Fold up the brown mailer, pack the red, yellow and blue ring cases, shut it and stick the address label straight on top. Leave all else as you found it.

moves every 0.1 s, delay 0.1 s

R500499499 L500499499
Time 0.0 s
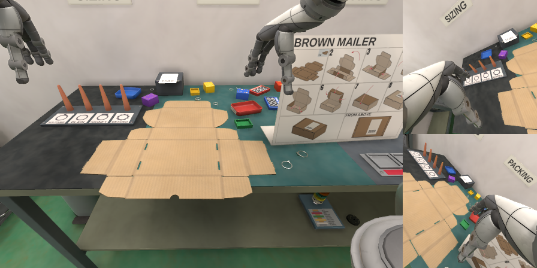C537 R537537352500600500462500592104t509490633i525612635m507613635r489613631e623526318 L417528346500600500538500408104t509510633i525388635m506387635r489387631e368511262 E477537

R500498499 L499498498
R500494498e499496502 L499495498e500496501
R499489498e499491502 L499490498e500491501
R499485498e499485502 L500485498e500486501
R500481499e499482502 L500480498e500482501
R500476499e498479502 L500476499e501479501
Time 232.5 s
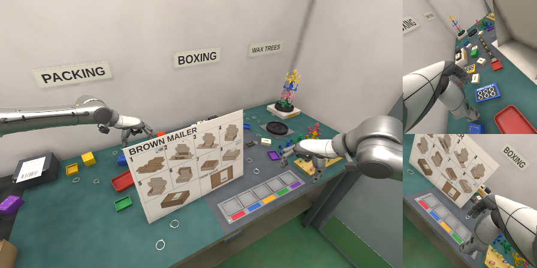C537 R579614350499600501436498577075t511505634i525597636m507597635r489543571e650557261 L435623397502600501421502439076t511495634i525404636m507403635r489456571e371547309 E509537

L523517506500514500500
L521517505500513500500
L516521503501511500500
L511524501501508500500
L506516500
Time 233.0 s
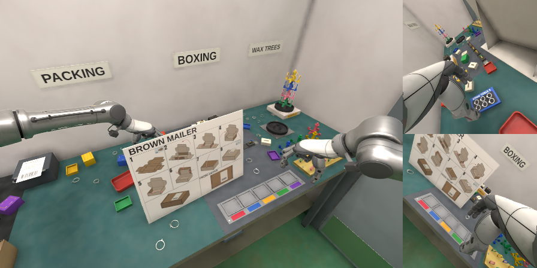C537 R579614350499600501436498577075t511505634i525597636m507597635r489543571e650557261 L445632399502600501409502458076t511495634i525404636m507403635r489456571e378556317 E509537

L502506499500501500500
hold
hold
L500515499
L500531499e509516506
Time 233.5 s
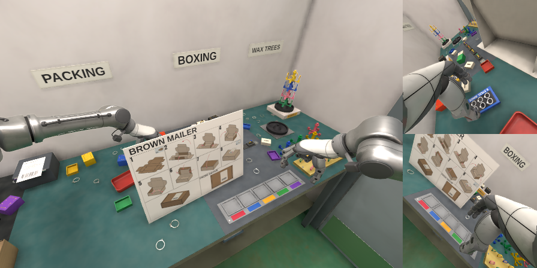C537 R579614350499600501436498577075t511505634i525597636m507597635r489543571e650557261 L446637400502600501408503461076t511495634i525404636m507403635r489456571e380559319 E509537

L500533499
L499523500
L500516498
L499512498
L500507499
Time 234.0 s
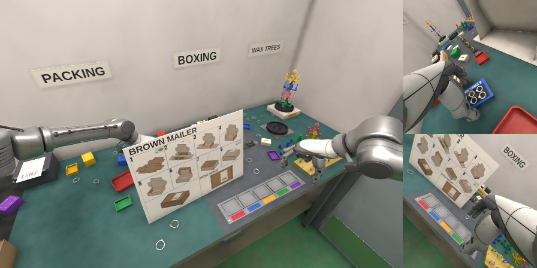C537 R579614350499600501436498577075t511505634i525597636m507597635r489543571e650557261 L446651399502600501408503461076t511495634i525404636m507403635r489456571e383566320 E509537

hold
hold
hold
L500498498t500498500i500499499m500502500
Lt501495500i500502499m500505500
Lt501495500i500503500
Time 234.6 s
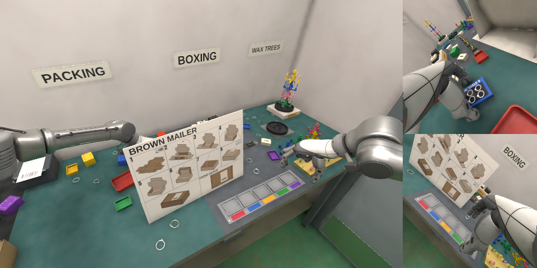C537 R579614350499600501436498577075t511505634i525597636m507597635r489543571e650557261 L446652399502600501408503461075t511495634i525403635m507404635r489456571e383568320 E509537

Lt501495500i500506500m500505500
Lt501495500i500506500m500505500
Lt501495500m500505500
L500499499t501495500i500505500m500505500
Lt501496500i500505500m500505500
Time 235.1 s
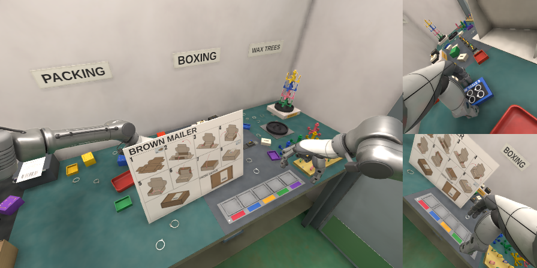C537 R579614350499600501436498577075t511505634i525597636m507597635r489543571e650557261 L446652399502600501408503461059t512487634i525411635m507412636r489456571e383568320 E509537

Lt501496500i500505500m500505500
Lt500501500i500505500m500501500
Li500505500
Lt500497500i500501500m500502499
Lt501489500i500501500m500505499r500500498
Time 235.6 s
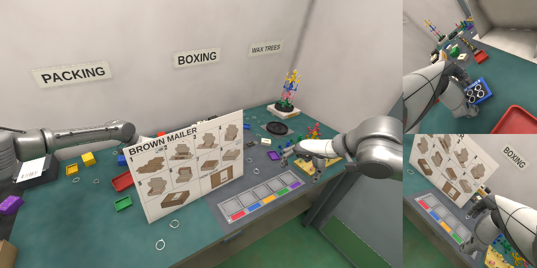C537 R579614350499600501436498577075t511505634i525597636m507597635r489543571e650557261 L446652400502600501408503461055t512487634i525417635m507415636r489456571e383568320 E509537

Lt501483498i500504499m499507498r500500497
Lt501484498i499506499m499507498r500500497
Lt501485498i499508499m500509498r500500497
Lt501486498r500500497
Lt501486498r500500497
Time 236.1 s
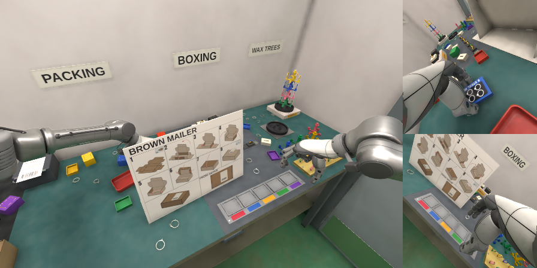C537 R579614350499600501436498577075t511505634i525597636m507597635r489543571e650557261 L446652400502600501408503461051t513483634i525416635m507416635r489456567e383568320 E509537

Lt501485498r500500497
L500498499t501485498r500499497
L500491499t501485498r500499497
L500483499t501485498r500499497
L500472499t501485498r500499498
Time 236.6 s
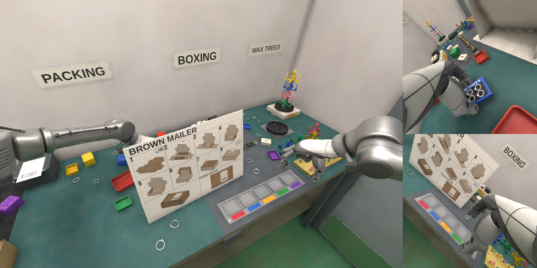C537 R579614350499600501436498577075t511505634i525597636m507597635r489543571e650557261 L446650399502600501408503461051t513484634i525417635m507417635r489455562e383567320 E509537

L500464499t501485498
L500458499t501485498r500498499e496477499
L500458499t501485498
L500472499t501485498
L500489499t501485498
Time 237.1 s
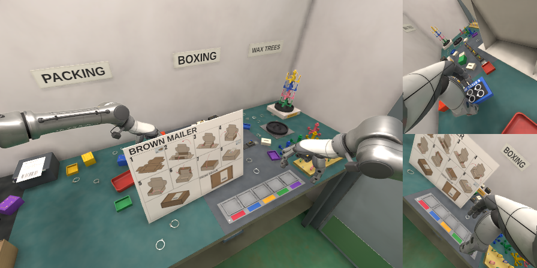C537 R579614350499600501436498577075t511505634i525597636m507597635r489543571e650557261 L446632400502600501408503461051t513484634i525417635m507417635r489453560e380557319 E509537

Lt501485498
Lt501485498
Lt500485498
Lt500485498
L500499498t500485498
Lt500485498
Lt500485498
